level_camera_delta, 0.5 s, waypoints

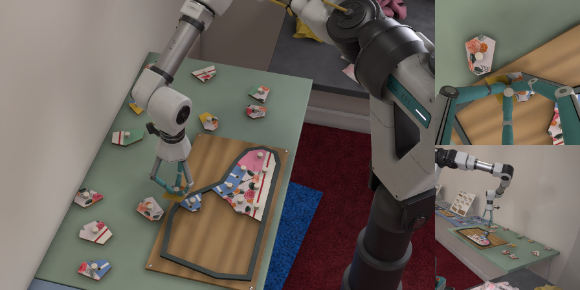R -99 1338 1085, 0 100 0, 96 0 27, 9, tips 0 -10 199, 11 6 199, -9 6 199. Base. Camera 1420, 0 73 68, 100 -1 0

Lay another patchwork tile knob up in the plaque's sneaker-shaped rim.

R506503400500619500491t500506498i492496497m508495497 B500500500
